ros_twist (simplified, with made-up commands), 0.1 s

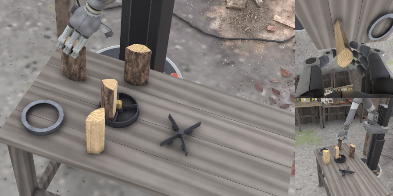R 517 84 164, 25 -31 -92, 96 21 19, 43, tips 0 -33 175, 30 25 178, 0 33 178, -30 28 178. Camera 1458 968 1369, -57 -33 -75, -58 81 8

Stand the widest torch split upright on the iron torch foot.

twist: {linear: {x: -0.007, y: 0.020, z: 0.021}, angular: {x: 0.00, y: 0.00, z: 0.00}}
gripper: {position: 0.027}
thumb: {thumb_x: 0.000, thumb_y: 0.018, thumb_z: -0.008}
index: {index_x: 0.000, index_y: -0.014, index_z: -0.002}
middle: {middle_x: 0.000, middle_y: -0.009, middle_z: -0.002}
ring: {ring_x: 0.000, ring_y: -0.009, ring_z: -0.008}
